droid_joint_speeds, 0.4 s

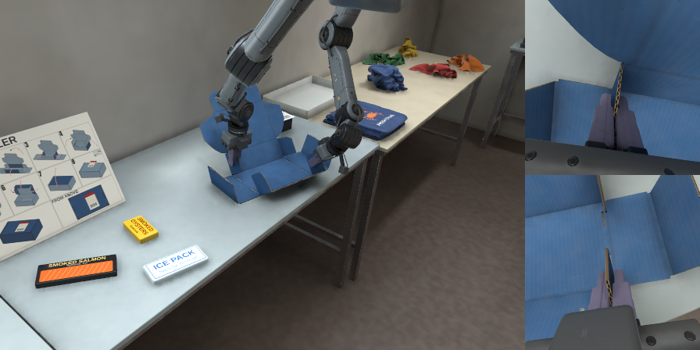R joints 25 9 -139 73 18 -87 145, 138 -127 56, 57 -29 -77, -46 -89 0, 6. L joints 33 8 -82 54 -36 -40 -99, 386 23 64, 12 -5 -99, -45 -89 -1, 6. Torso joints 762. Base. Camera -240 1241 818, 34 -79 -51, -91 -42 5

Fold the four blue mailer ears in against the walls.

[-0.05, 0.70, 0.99, 0.49, -0.71, 0.87, -0.31, 1.00, -0.05, 0.20, -0.19, 0.30, 0.42, 0.01, -0.05, 1.00, 0.001, 0.000, 0.000, 0.000]
